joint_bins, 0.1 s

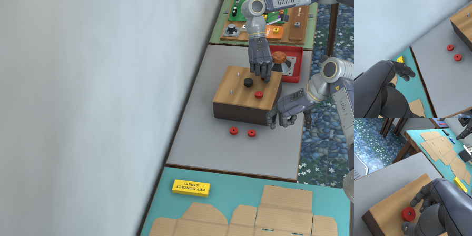R joints 42 79 -82 73 113 -85 -77, 492 -152 98, 0 1 -100, -27 96 1, 19, tips 15 23 125, 15 71 125, 6 44 74, -10 40 66, -21 39 60. L joints 58 81 -68 131 62 -98 62, 402 184 191, 0 0 -100, -100 0 0, 84, tips 15 3 125, 24 -96 125, 7 -96 125, -10 -40 66, -21 -39 59. Torso joints 520. Base. Camera 424 1342 1288, 19 -71 -67, -98 -17 -10

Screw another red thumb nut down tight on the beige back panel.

123 129 129 122 128 121 118 32 128 128 128 128 128 128 128 128 128 128 128 128 128 128 128 128 128 128 128 128 128 128 223 128 128 128 128 128 128 128 128 128 128 128 128 128 128 128 128 128 128 128
